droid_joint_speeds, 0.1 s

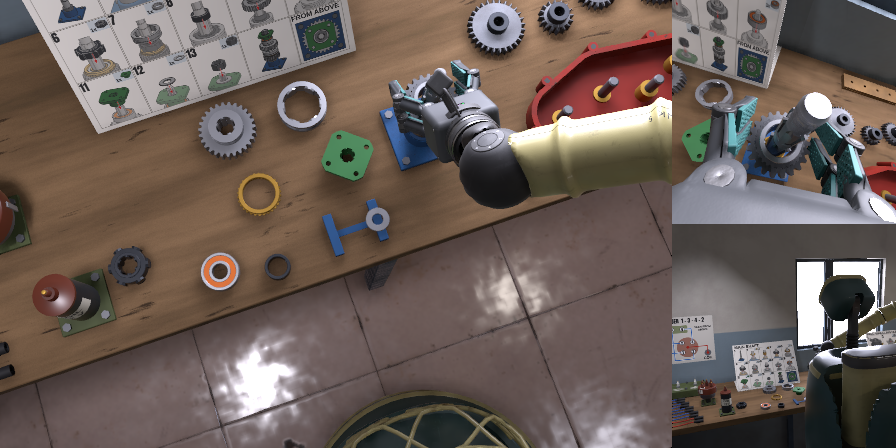R joints 139 40 42 134 -123 -57 -77, 687 -150 894, 71 0 -71, 0 -100 0, 77. Torso joints 455. Base. Camera 377 84 1822, 19 -6 -98, -32 -95 0

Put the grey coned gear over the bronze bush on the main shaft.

[-0.12, -0.03, -0.04, 0.01, -0.19, -0.01, 0.14, 0.40, 0.003, 0.000, 0.000, 0.00]
